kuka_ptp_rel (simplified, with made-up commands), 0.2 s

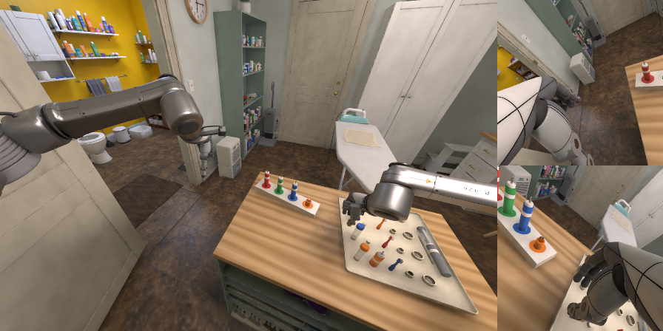R joints 35 91 -45 123 -131 66 -102, 512 -417 147, 2 -1 -100, 92 -40 2, 35, tips 14 25 134, 25 76 136, 7 77 136, -11 43 71. L joints 89 53 -65 100 -113 84 -114, 638 92 337, 0 0 -100, -100 0 0, 104, tips 9 10 133, 25 -112 135, 6 -113 135, -11 -113 131. Torso joints 786. Base. Camera 144 -10 663, 82 -7 -57, -8 -100 0

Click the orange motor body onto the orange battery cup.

R: PTP_REL {A1 -5.74, A2 7.77, A3 -0.57, A4 2.86, A5 -0.98, A6 -7.92, A7 3.05}
R: GRIP(35.0)
L: PTP_REL {A1 -0.03, A2 -0.01, A3 -0.01, A4 -0.07, A5 0.00, A6 -0.04, A7 -0.06}
